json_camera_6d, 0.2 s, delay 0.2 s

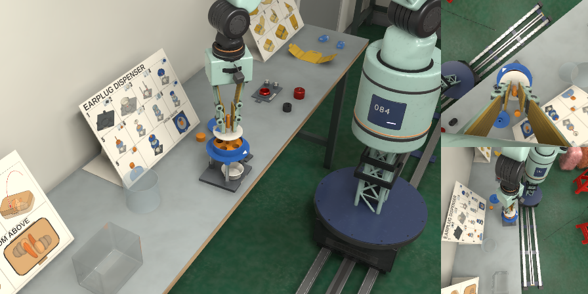R 22 -70 1593, 0 78 62, -97 14 -18, 21. Base. Camera 1141, 0 -78 -62
{"arm": {"position": [0.022, -0.070, 1.593], "rotation": [0.229, 0.606, -0.762, -0.973, 0.144, -0.178], "gripper": 0.021}, "base": [0.000, 0.000, 0.000]}

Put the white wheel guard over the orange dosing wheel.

{"arm": {"position": [0.022, -0.039, 1.616], "rotation": [0.229, 0.604, -0.763, -0.973, 0.138, -0.183], "gripper": 0.010}, "base": [0.000, 0.000, 0.000]}
